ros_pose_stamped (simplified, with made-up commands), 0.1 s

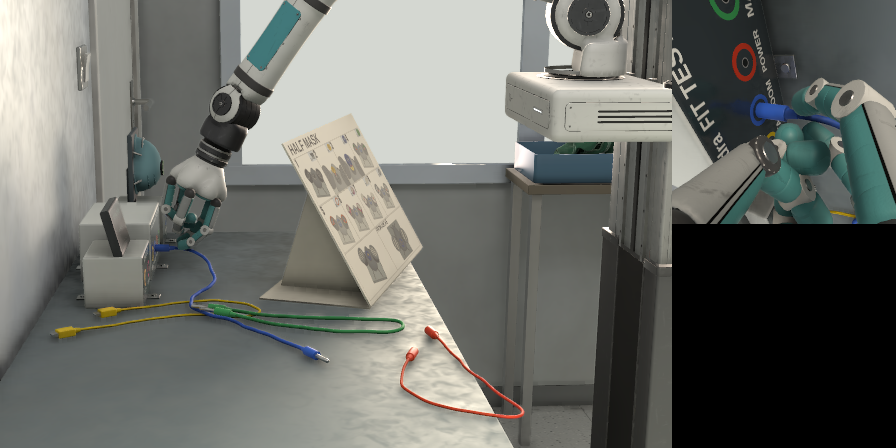R 755 -94 63, 44 3 -90, -40 90 -17, 24, tips 0 31 91, 21 -7 147, 12 18 147, 6 -3 126, 18 3 107. Base. Camera 616 1827 515, -8 -97 -22, -100 8 1
pose: {position: {x: 0.7552, y: -0.0936, z: 0.0626}, orientation: {x: -0.218, y: 0.949, z: -0.037, w: 0.224}}
gripper: {position: 0.0239}
thumb: {thumb_x: 0.0000, thumb_y: 0.0310, thumb_z: 0.0913}
index: {index_x: 0.0214, index_y: -0.0067, index_z: 0.1467}
middle: {middle_x: 0.0122, middle_y: 0.0182, middle_z: 0.1466}
ring: {ring_x: 0.0062, ring_y: -0.0031, ring_z: 0.1260}
little: {little_x: 0.0178, little_y: 0.0034, little_z: 0.1073}
base: {forward: 0.0000, left: 0.0000, turn_left: 0.000}

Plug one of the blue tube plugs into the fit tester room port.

pose: {position: {x: 0.7454, y: -0.0876, z: 0.0809}, orientation: {x: -0.193, y: 0.955, z: -0.043, w: 0.220}}
gripper: {position: 0.0270}
thumb: {thumb_x: 0.0000, thumb_y: 0.0278, thumb_z: 0.0998}
index: {index_x: 0.0215, index_y: -0.0069, index_z: 0.1467}
middle: {middle_x: 0.0126, middle_y: 0.0184, middle_z: 0.1470}
ring: {ring_x: 0.0089, ring_y: -0.0112, ring_z: 0.1160}
little: {little_x: 0.0207, little_y: 0.0066, little_z: 0.0976}
